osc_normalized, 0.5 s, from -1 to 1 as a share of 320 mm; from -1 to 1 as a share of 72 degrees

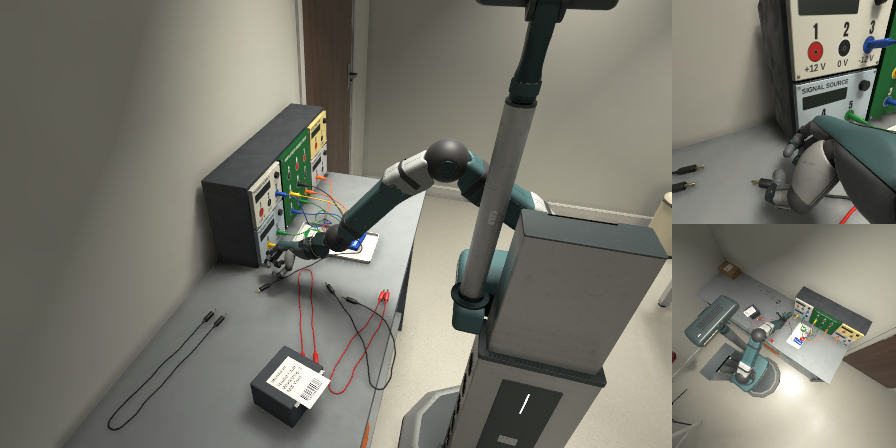R -35 717 49, -57 47 -68, 64 77 0, 12, tips 18 28 106, 18 66 108, 6 44 74. Base. Camera -834 278 857, 78 23 -58, 29 -96 0

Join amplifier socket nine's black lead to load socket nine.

[-0.006, 0.005, -0.025, -0.003, -0.001, 0.003, 0.75, 0.000, 0.000, 0.000, 0.000, 0.000, 0.000, 0.000, 0.000, 0.000, 0.000, 0.000, 0.000]
